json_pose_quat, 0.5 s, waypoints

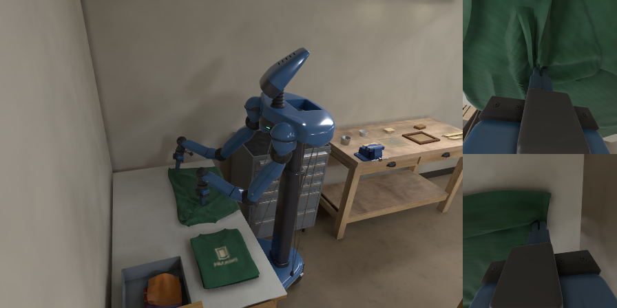R 559 -535 21, 20 0 -98, 9 -100 2, 2. L 444 -66 21, 0 0 -100, 37 -93 0, 4. Base. Camera 685 1443 1206, -24 -85 -48, -97 25 3
{"right": {"position": [0.559, -0.535, 0.021], "rotation": [0.005, 0.994, 0.046, 0.100], "gripper": 0.002}, "left": {"position": [0.444, -0.066, 0.021], "rotation": [0.001, -0.982, -0.189, 0.001], "gripper": 0.004}, "base": [0.000, 0.000, 0.000]}

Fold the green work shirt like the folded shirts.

{"right": {"position": [0.559, -0.535, 0.023], "rotation": [0.005, 0.994, 0.046, 0.099], "gripper": 0.003}}
